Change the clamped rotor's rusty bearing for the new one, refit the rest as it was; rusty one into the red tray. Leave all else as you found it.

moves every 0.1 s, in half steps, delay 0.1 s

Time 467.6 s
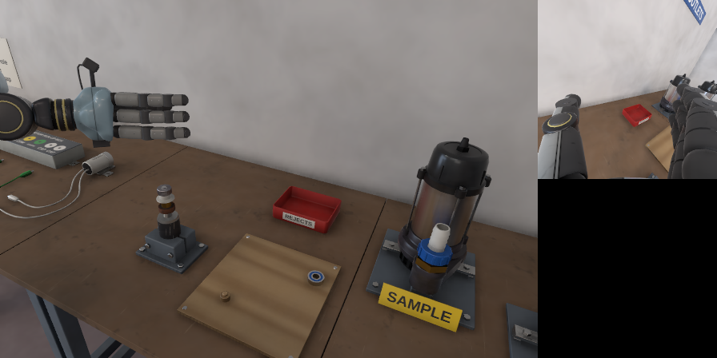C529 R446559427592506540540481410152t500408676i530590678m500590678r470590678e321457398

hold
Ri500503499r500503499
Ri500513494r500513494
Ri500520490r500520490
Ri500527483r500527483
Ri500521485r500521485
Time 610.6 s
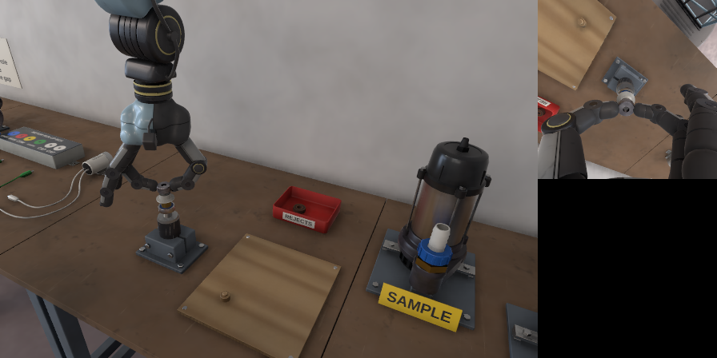C529 R449586393497600500400497509021t500475657i530595676m500519660r470594676e419420338

R499500501500600500500
R499498501500600500500
R500500500500598500500
R500500500500596500500
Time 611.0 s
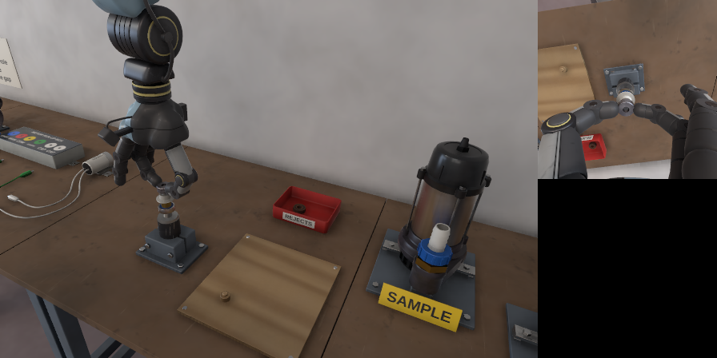C529 R449586393498600502433497574021t500475657i530595676m500519660r470594676e414419343

R500500500500596500500
R500500500500594500500
R500500500499592501500
R499500499499592501500
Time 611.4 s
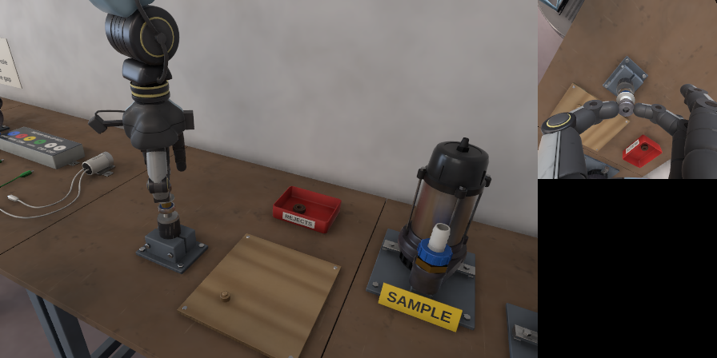C529 R449586393499600503498497600021t500475657i530595676m500519660r470594676e409418347

R499500499499592499500
R499498499499592499500
R499498499500594500500
R499500499500594500500
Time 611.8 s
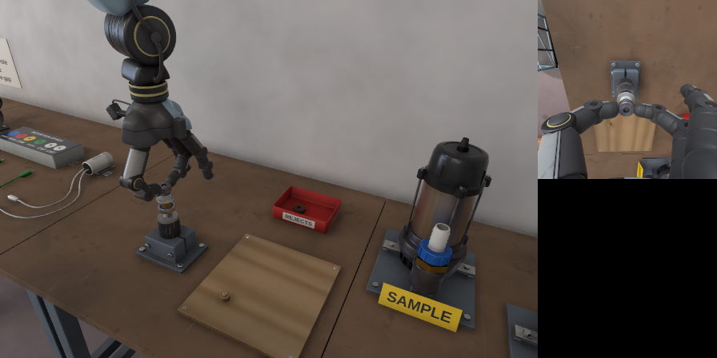C529 R450586393501600503564497577021t500475657i530595676m500519660r470594676e403418351

R499500499499592499500
R499500499499592499500
R499500499499592499500
R499500499500594500500
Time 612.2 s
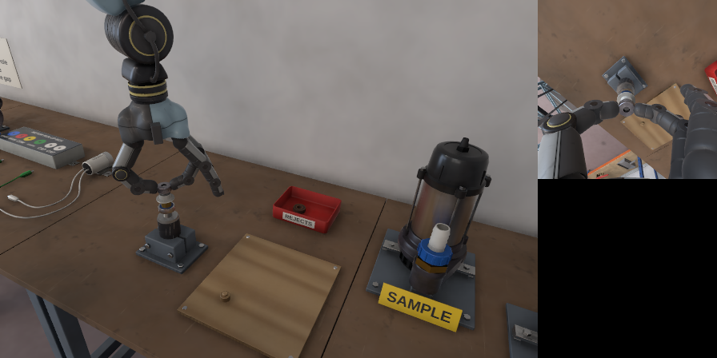C529 R450586393503600501598497518021t500476657i530595676m500520660r470594676e398419357

R497498500500596500500
R499498499499596499500
R499500499499596499500
R497500500499598499500
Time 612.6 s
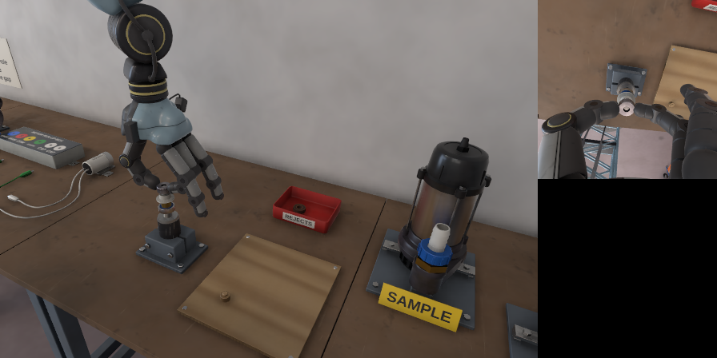C529 R449586393502600499585497448021t500476657i530595676m500520660r470594676e392420363

R497500500500600500500e463512539
R497500500500600500500
R497500500499600499500
R496498499499602499500
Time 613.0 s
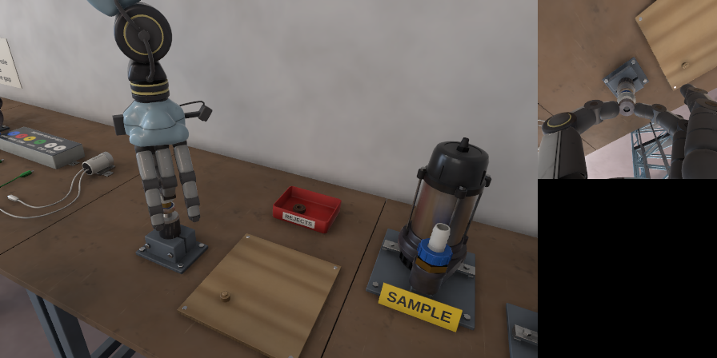C529 R449586393500600498526498403021t500476657i530595676m500520660r470594676e385423371

R497498500499604499500
R497500500499604499500
R497500500500604500500
R497500500500602500500
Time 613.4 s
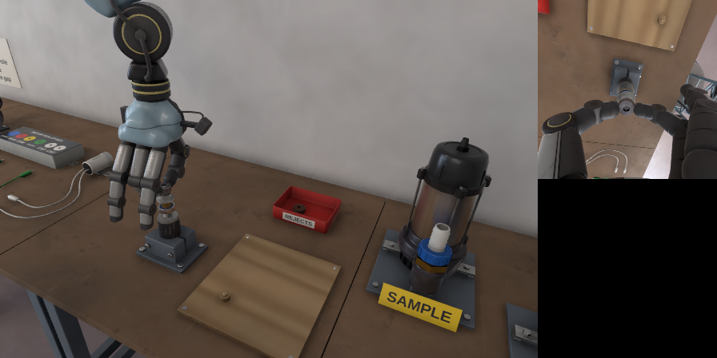C529 R449586393499600498450497414020t500476657i530595676m500519660r470594676e377428380

R497500500500592500500
R497500500499578499500
R497500500499556499500
R497500500500534500500
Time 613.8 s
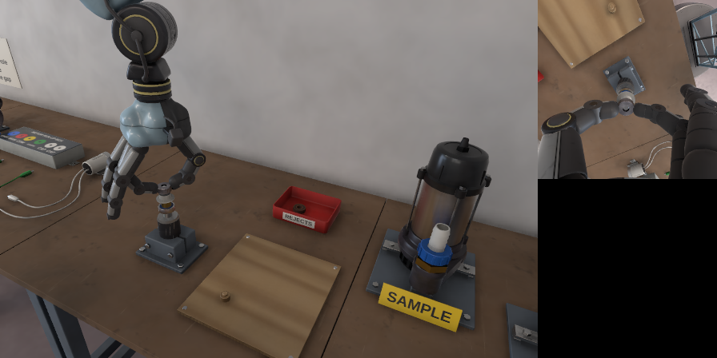C529 R449586393498600499410497456020t500475658i530595676m500519660r470594676e371432387

R499500499500516500500
hold
hold
R499500499500496500500t500505498m500493497
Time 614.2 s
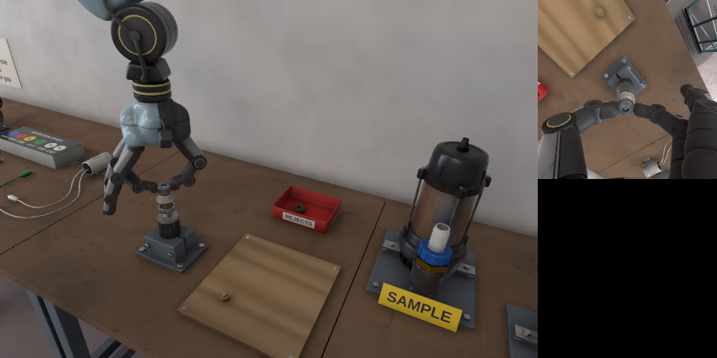C529 R449586393498600499407497463020t500475658i530595676m500519660r470594676e370433388

Rt500501499m500498499
Rt500499500m500501500
R499500499499496501500
Rt500499500m500501500
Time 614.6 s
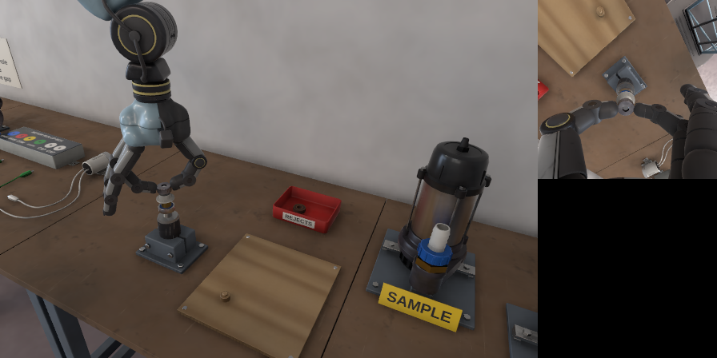C529 R448586393497600499408497461024t500473658i530595676m500520660r470594676e370433388

R500500500500490500500m500501500
R499500499500470500500t500497500m500504500
R499500499500446500500t500495500i500512494m500506500r500513494
R500500500500420500500i500520489r500520489
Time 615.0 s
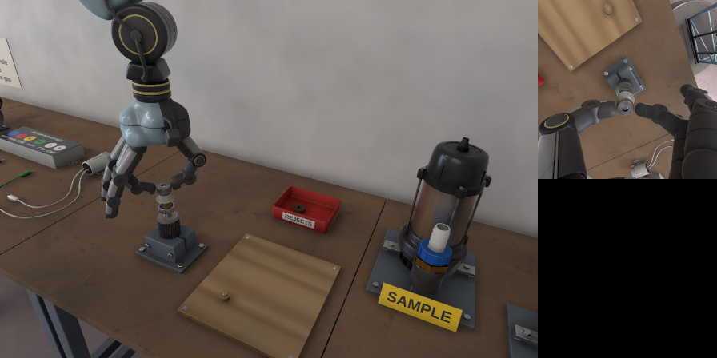C529 R448586393498600498419497442030t500470658i530598675m500524660r470598675e373431385

R501500499501402501500t500498500i500520488r500522486
R503498500501396501500t500501500i500516489r500515490
R503498500501396501500t500502500i500511491r500511491
R500500500501396499500
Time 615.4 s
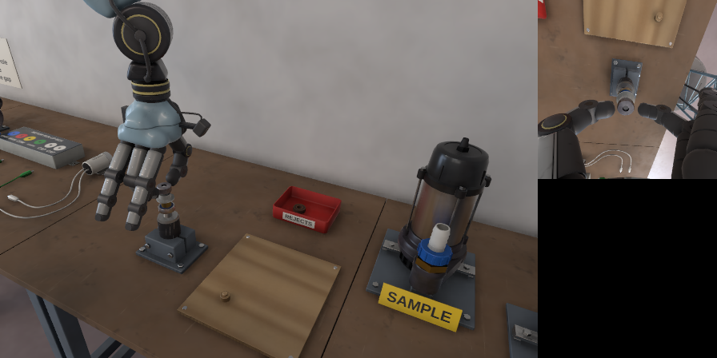C529 R449586393499600497482497402034t500469657i530622660m500526660r470620661e381425376

R500500500501398499500i500503497r500504496
R501500501501400501500i500505496
R501500501501402501500
R501500499500402500500
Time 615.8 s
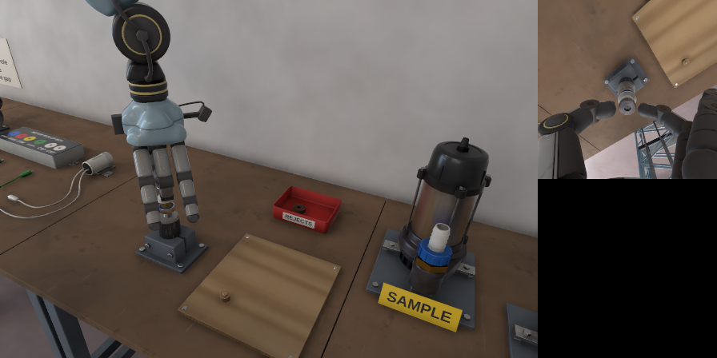C529 R449586393501600498555498416033t500470657i530624658m500527660r470624657e388422367

R500498500500404500500i500501499r500501500
R500500500500404503500
R501500501500404503500
R500500500501406501500
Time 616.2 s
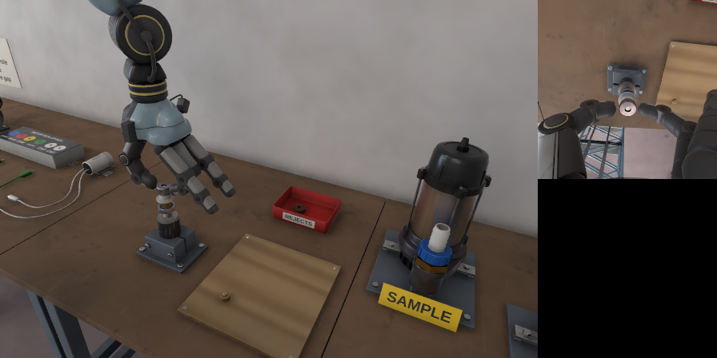C529 R449586393502600499597498475033t500470658i530625657m500527660r470625657e394420361

R500500500501406501500t500501500
R500500500501406501500
R500500500500404500500
R500500500500404500500
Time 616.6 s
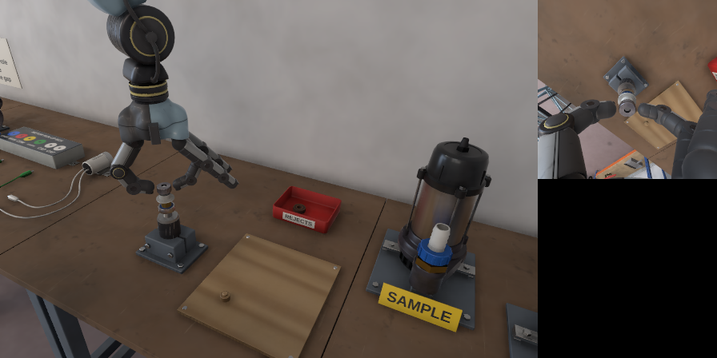C529 R449586393502600501589498546032t500471658i530625657m500527660r470625657e400419355

R500500500499406501500
R500500500500406503500
R499500501501404501500
R500500500500404500500
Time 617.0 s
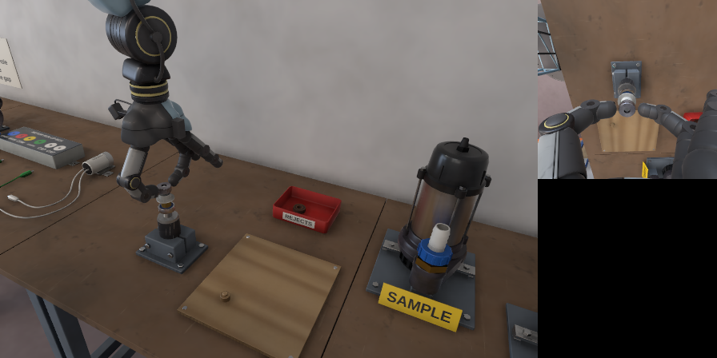C529 R449586393500600501536499593032t500471658i530625657m500527660r470625657e405419350

R499500499500406500500
R499500499500406500500
R500500500500406500500
R500500500499404501500
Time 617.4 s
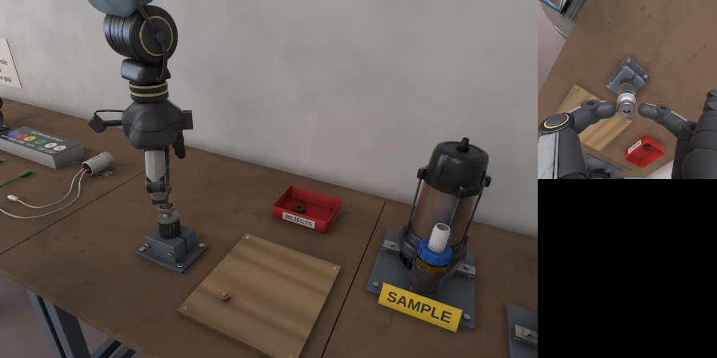C529 R449586393500600501465499594032t500471658i530625657m500527660r470625657e410419346

R500500500499402501500
R499500499500402500500
R499500499500400500500
R500500500500400500500e519502483
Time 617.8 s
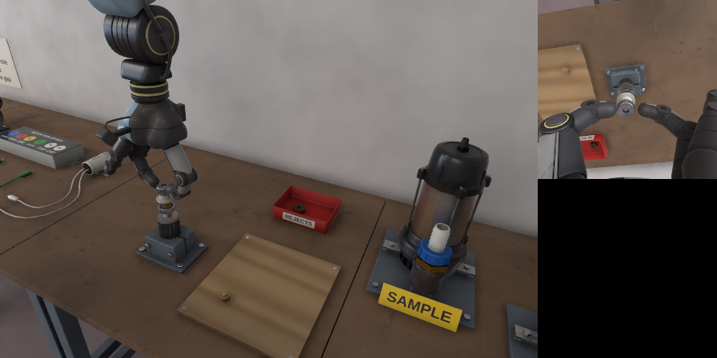C529 R449586393500600500410500544032t500471658i530625657m500527660r470625657e415419342

R501500499501400501500
R500500500501402501500
R501500499501408499500
R500500500501416499500
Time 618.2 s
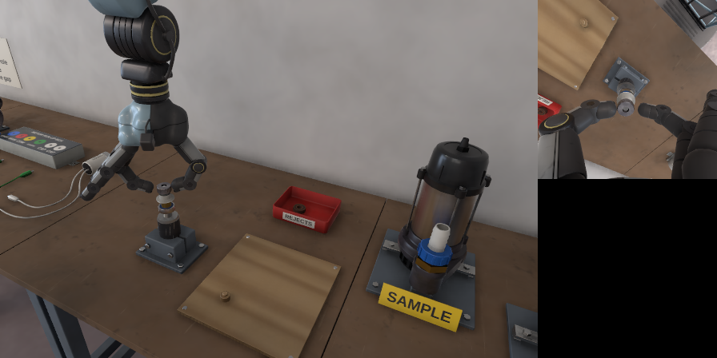C529 R449586393500600500404500473032t500471658i530625657m500527660r470625657e420420337

R499500499500434500500
R501500499500456500500
R500500500500476500500
hold
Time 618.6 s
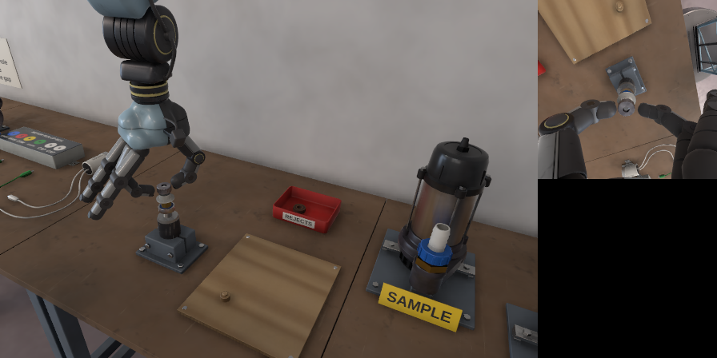C529 R449586393500600500420500439032t500471658i530625657m500527660r470625657e423421335

hold
Rm500499500
Rt500504501m500495500
Rt500505500
Rm500495500
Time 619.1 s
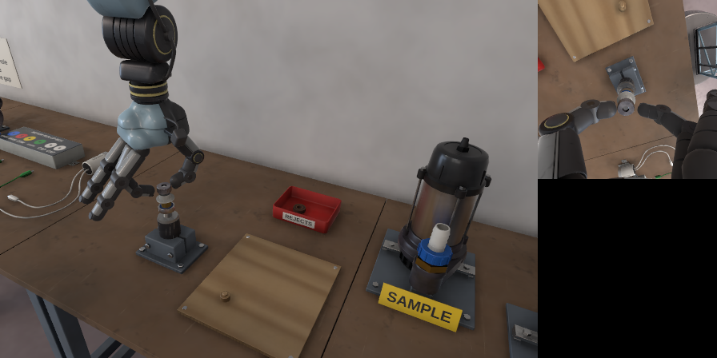C529 R449586393500600500421500439028t500473658i530625657m500524660r470625657e423421335

Rt500499500m500495500
Rm500495500
Rt500502499i500499501m500496498r500499501
Rt500507497i500495504m500492495r500496504
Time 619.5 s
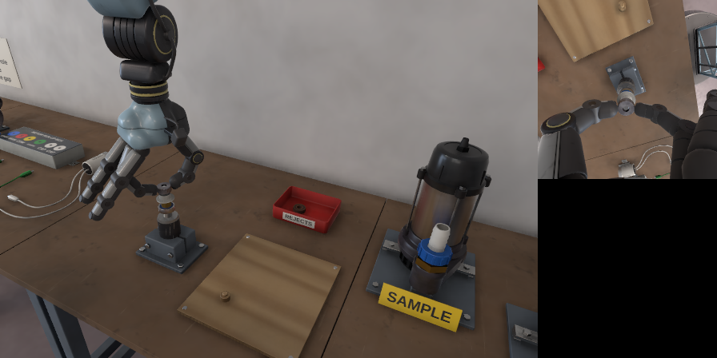C529 R449586393500600500420500439024t500472658i530625657m500520661r470625657e422421335

Rt500510495i500493506m500487492r500492507
R500500500500518500500i500492506r500491507
R500498500500546500500t500510496i500492506m500485493r500492507
R500498500500572500500i500492506r500492506
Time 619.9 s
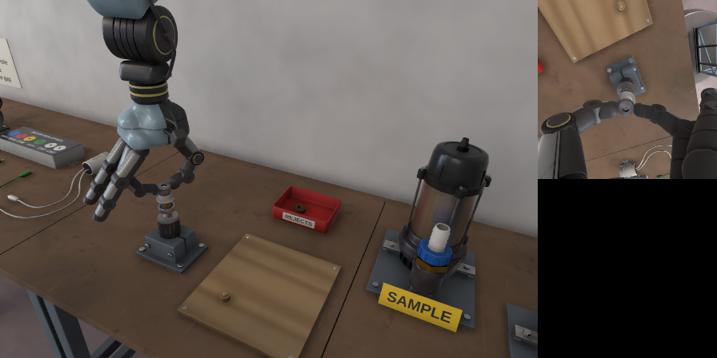C529 R449586393500600500415500448021t500475657i530617664m500519659r470616664e421420336

R500498500500590500500i500492505r500492505
R500500500500598500500i500492505r500492505
R500500500500600500500i500492505r500494504
R500500500500598500500i500492505r500493504
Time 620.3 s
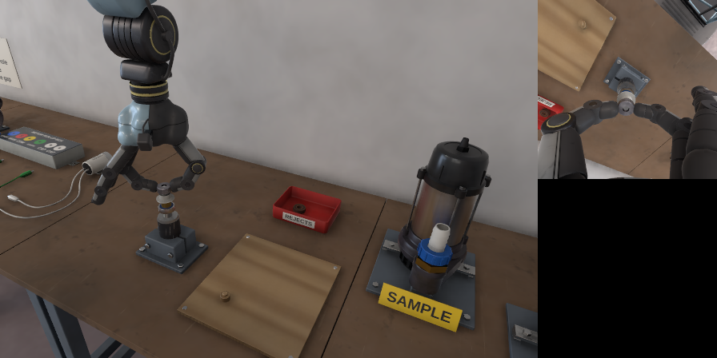C529 R449586393500600500401500512021t500475658i530607670m500519660r470607671e416419341

R500500497500598500500i500492504r500495503
R500500497499598501500
R499500499499596501500i500496502r500498501
R499500499500596500500i500496502
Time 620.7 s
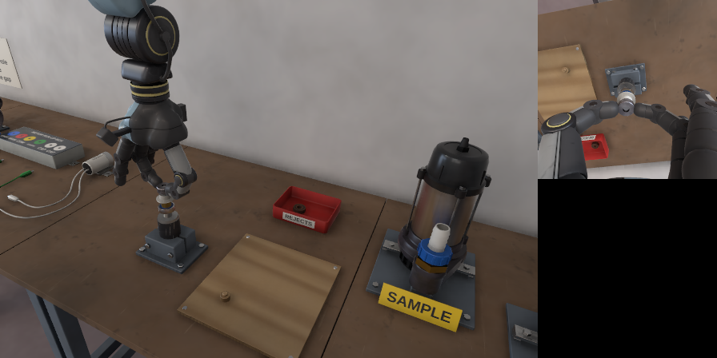C529 R449586393500600500434500575021t500475658i530598675m500519660r470601674e412419345

R499500499499598499500
R499500499499598499500m500485492r500498500
R499500499500598500500
R499500499500598500500r500497501
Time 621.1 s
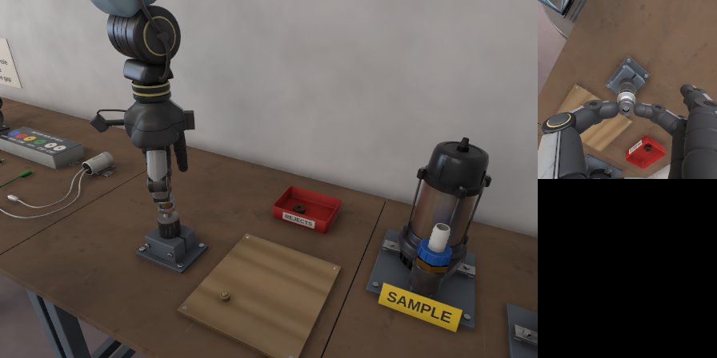C529 R449586393500600500501500600021t500475658i530595676m500519660r470599675e407419350

R499500499500598500500r500496502
R499500499500598500500
R499500499500600500500
R497500500499602499500
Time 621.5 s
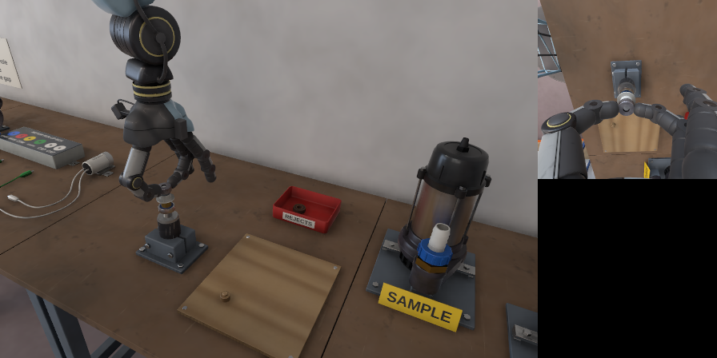C529 R450586393500600500569500573021t500475658i530595677m500519660r470595676e403419354

R497500500499602499500
R497500500500600500500
R497500500500600500500
R497500500499602499500e467506532
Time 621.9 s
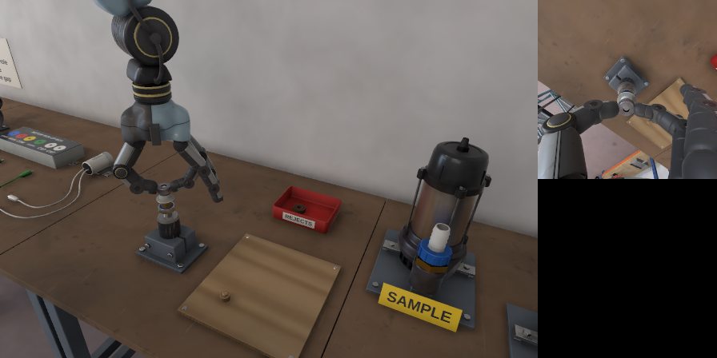C529 R450586393499600500600501505021t500475658i530595677m500519660r470594677e398420358

R499500501499602499500
R499500501499602499500
R500500500499602499500
R499500501499602499500
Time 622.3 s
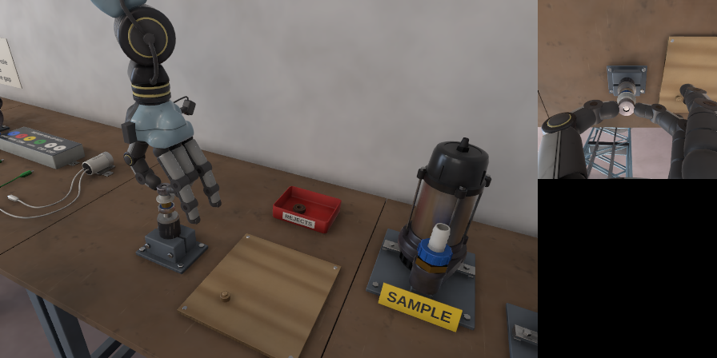C529 R449586393500600500575500434021t500475658i530595677m500519660r470594677e391421365

R500500500501602499500
R501500501501602499500
R501500501499602499500
R500502500499600499500
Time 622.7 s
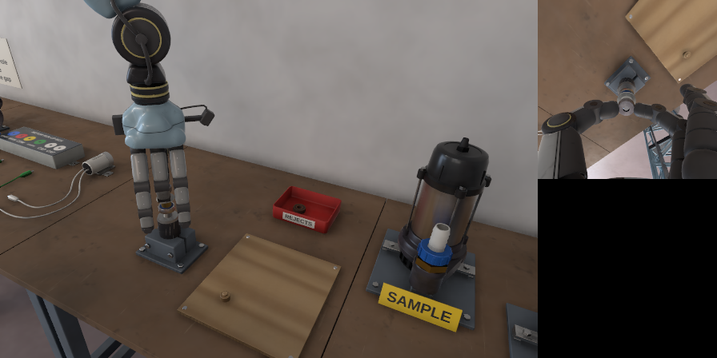C529 R449586393500600501509501400021t500475658i530595677m500519660r470594677e384424372

R500500500500600500500
R501500499500602500500
R503502500499598499500
R501500499499588499500
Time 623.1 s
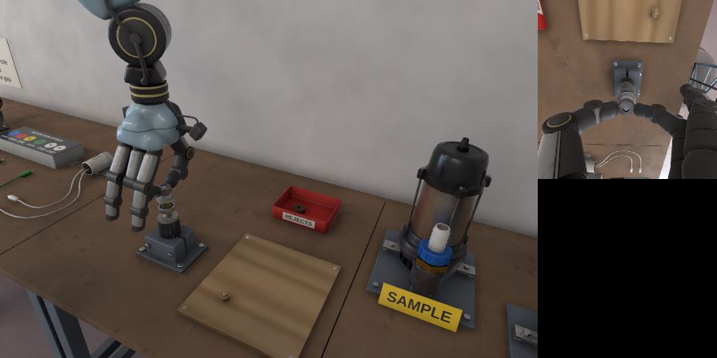C529 R449586393500600500437500422021t500475658i530595677m500519660r470594677e376428380

R501500499500572500500
R501500499500552500500
R503500497500530500500
R501500499500512500500
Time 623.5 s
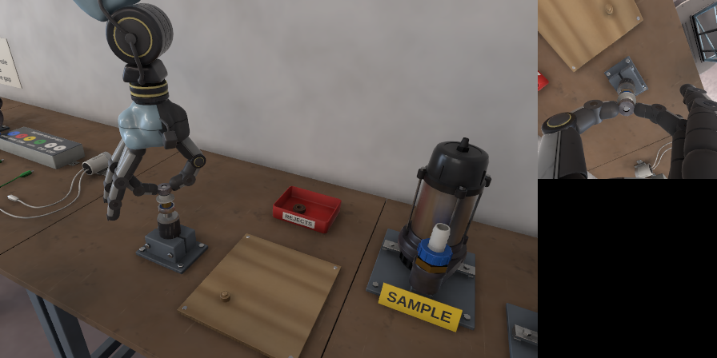C529 R449586393500600500408500460021t500475658i530595677m500519660r470594677e371431386

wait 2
Rt500507497m500487494
Rt500503499m500495498
R503500497500498500500t500499500m500499500
R503502497500496500500m500500499
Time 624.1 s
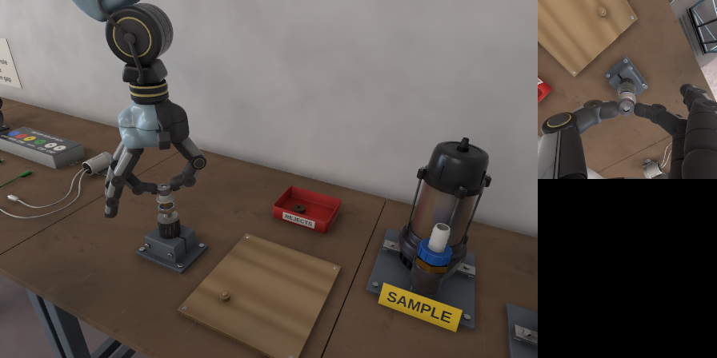C529 R449586393501600500407500462022t500475658i530595677m500520661r470594677e371432386

Rt500499500m500500499
R501500499499490501500t500499500
R501500499499468501500t500497500m500502500
R501500499500444500500t500495500i500509496m500506500r500509496
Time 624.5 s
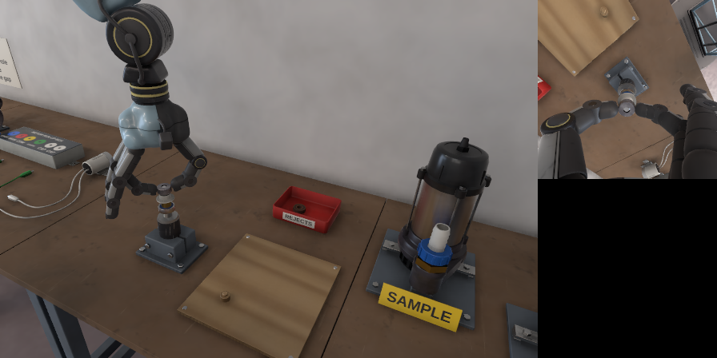C529 R449586393500600499410500456025t500473658i530595677m500522660r470594677e373431385

R500500500501422501500i500517491m500506500r500517491
R500500500501408501500t500499500i500517490m500503500r500522486
R500500500500402500500t500501500i500514491r500519487
R501500499500400500500i500512491r500513490
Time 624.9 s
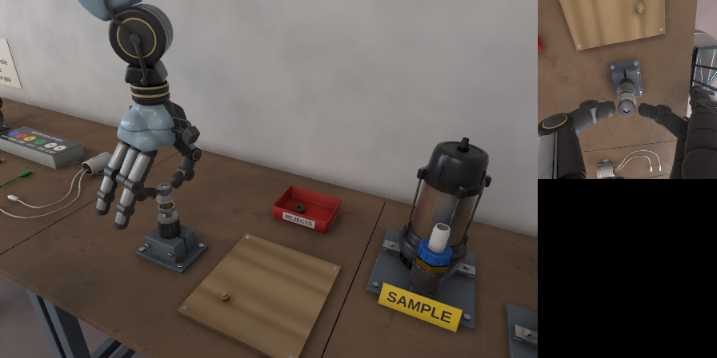C529 R449587393500600500451500413034t500470658i530611668m500527660r470613666e380426376

R501500499500400500500i500511491r500507494
R500498500501400501500r500503497
R500498500501400501500r500505496
R500500500500400500500i500502498
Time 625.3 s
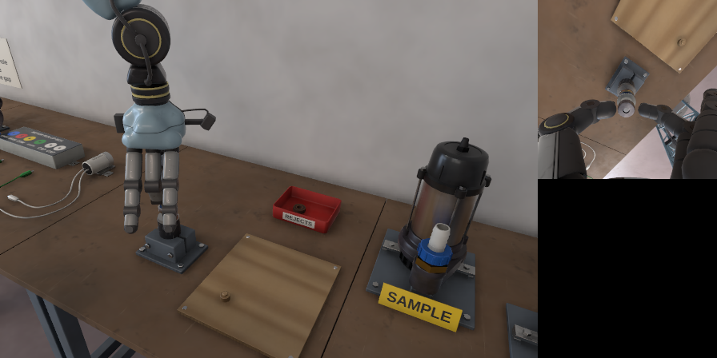C529 R449586393500600500526500403033t500471658i530623658m500527660r470620661e388422368

R501500501500400500500
R500500500499402501500r500501499
R500500500499402501500
R501500501501400501500
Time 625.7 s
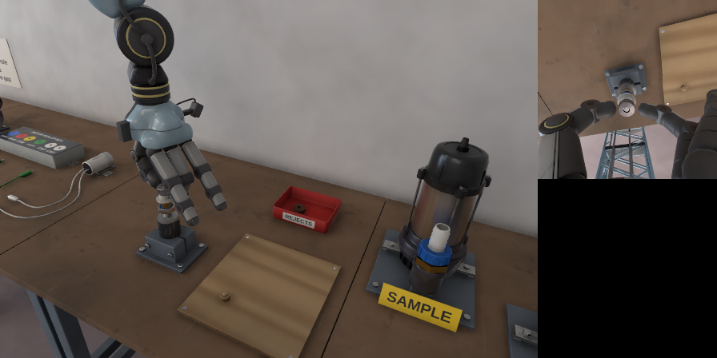C529 R449587393500600500585500447033t500471658i530624657m500527660r470625657e394421363

R501500501501400501500
R500500500501400501500
R499500501500400500500
R500500500500402500500
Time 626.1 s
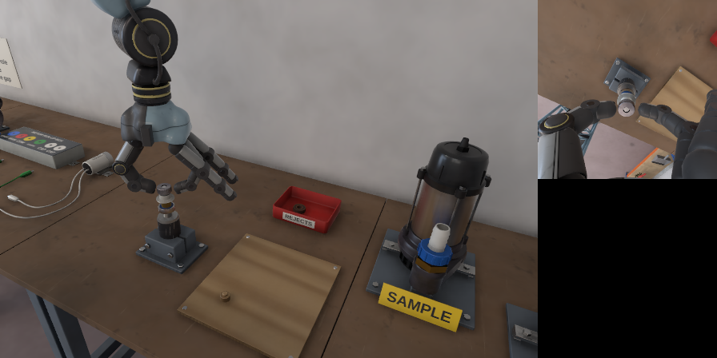C529 R450587393500600500598500521033t500471658i530625657m500527660r470625657e400419357

R500500500501402501500
R500500500501400501500
R499498499500400500500
R497498500500400500500
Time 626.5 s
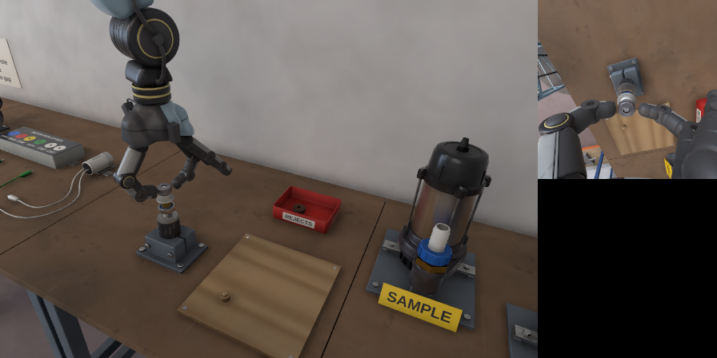C529 R449587393500600500556500583033t500471658i530625657m500527660r470625657e405419352

R499500501500402500500
R500502500500402500500e519500485
R500500500499400501500
R499500499500400503500
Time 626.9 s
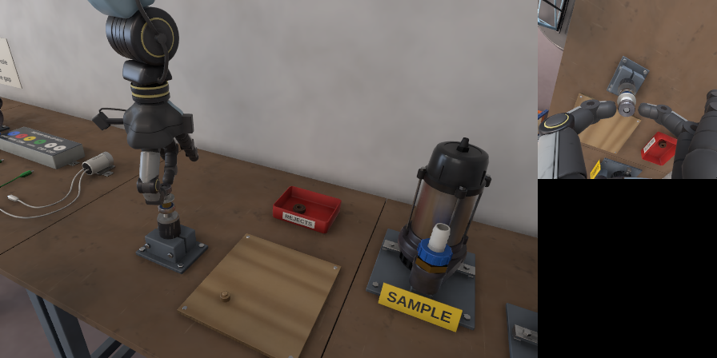C529 R449587393500600500484500599033t500471658i530625657m500527660r470625657e410419348

R500500500501400501500
R500500500501400501500
R497500500500402500500
R499500499500402500500
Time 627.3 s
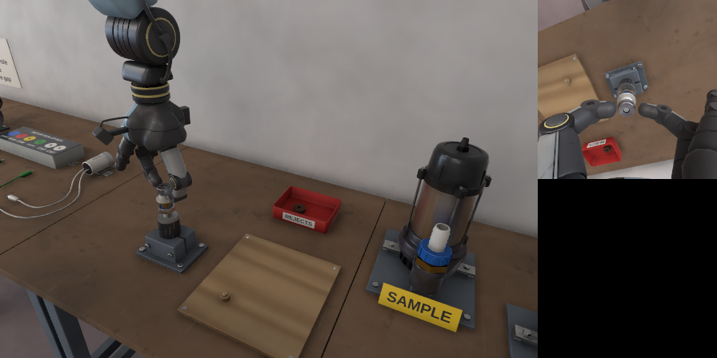C529 R449587393500600500420500561033t500471658i530625657m500527660r470625657e415419343

R500500497500400500500
R501500499501400501500
R500500500501404501500
R500500500500412500500e518504481
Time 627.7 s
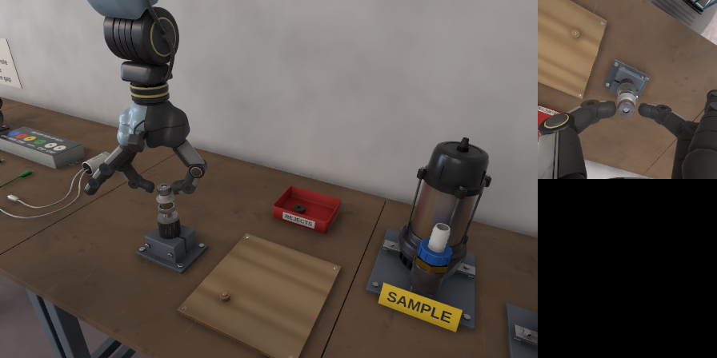C529 R449587393500600500401500490033t500471658i530625657m500527660r470625657e420420338

R499500499501424499500
R500500500501446501500
R500500500501466501500
R500500500500484500500
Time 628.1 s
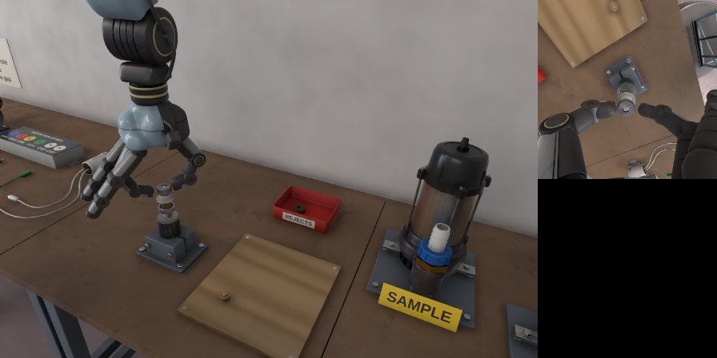C529 R449587393500600500418500443033t500471658i530625657m500527660r470625657e424421335

hold
hold
hold
Rt500502500m500497500
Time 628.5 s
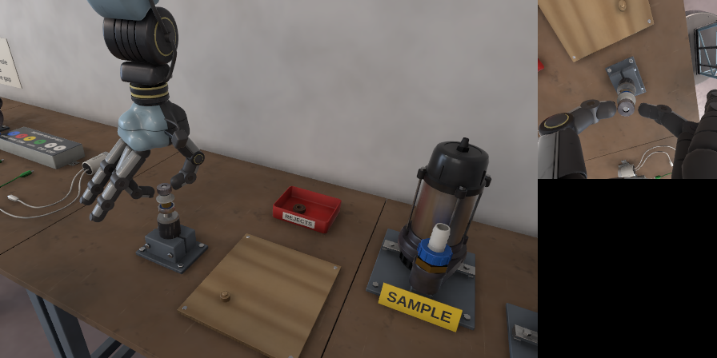C529 R449587393500600500421500439033t500471658i530625657m500527660r470625657e423421335

Rt500505500m500495500
Rm500495500
Rt500504500m500495500
Rt500498500m500495500
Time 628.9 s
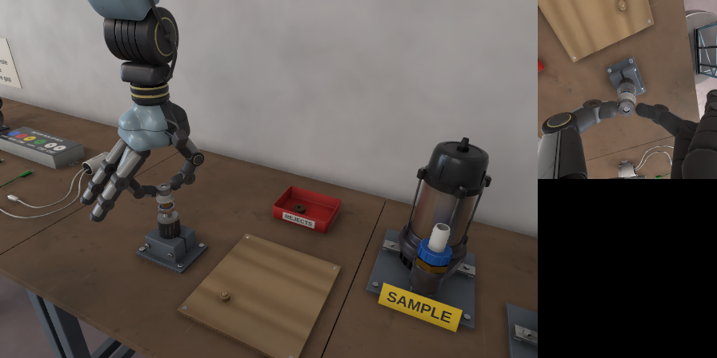C529 R449587393500600500420500439024t500474658i530625657m500522660r470625657e423421335

Rm500495500
Rt500502499i500499501m500496498r500499501
Rt500507497i500493506m500492495r500495504
Rt500510495m500487492r500493506
